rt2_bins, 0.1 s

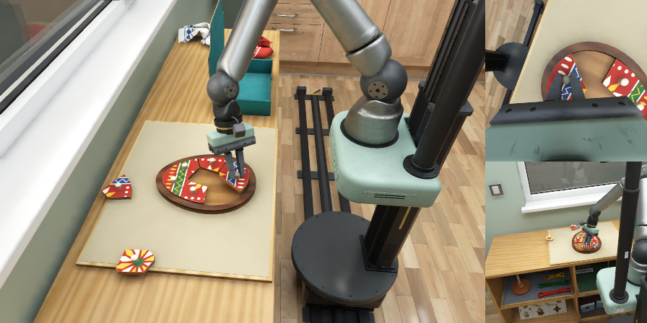R 407 201 69, -17 28 -94, 87 50 0, 15. Base. Camera 334 895 739, 6 -74 -67, -100 -9 0

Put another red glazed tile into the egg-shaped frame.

0 128 128 127 128 128 129 255 128 128 128
